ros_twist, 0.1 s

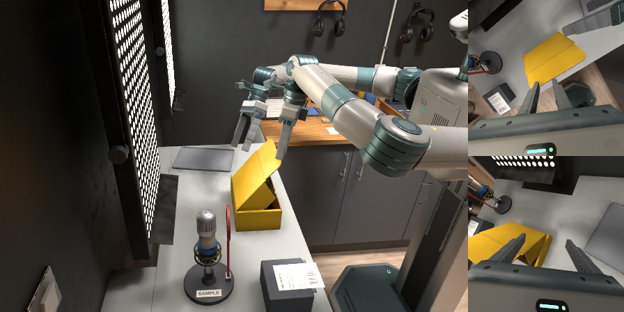R 725 -138 186, 38 41 -83, 24 -91 -34, 107. L 619 40 255, 14 0 -99, -41 -91 -6, 34. Base. Camera 853 892 754, -9 -86 -51, -100 10 1

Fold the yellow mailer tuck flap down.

right_twist: {linear: {x: 0.068, y: 0.195, z: -0.089}, angular: {x: 0.45, y: 0.34, z: 0.40}}
right_gripper: {position: 0.112}
left_twist: {linear: {x: 0.000, y: 0.000, z: 0.000}, angular: {x: 0.00, y: 0.00, z: 0.00}}
left_gripper: {position: 0.034}
cmd_vel: {linear: {x: 0.000, y: 0.000}, angular: {z: 0.00}}
